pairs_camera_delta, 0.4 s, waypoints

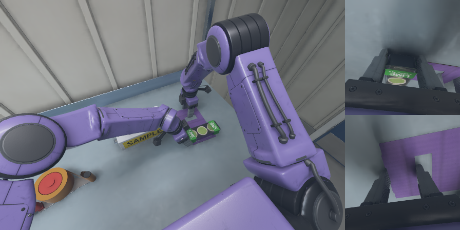R 78 -20 779, 0 63 77, 38 72 -59, 51. L 59 100 666, 40 43 81, -38 -72 58, 57. Base. Camera 605, 0 -63 -78

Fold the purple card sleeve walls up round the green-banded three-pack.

R: position x=+0 y=+0 z=+0 rotation rx=+0.1 ry=+0.0 rz=+0.0 grip=-2 | L: position x=-1 y=+4 z=+5 rotation rx=+0.1 ry=+0.0 rz=-0.1 grip=-17 | base forward=+0 left=+0 turn_left=+0.0
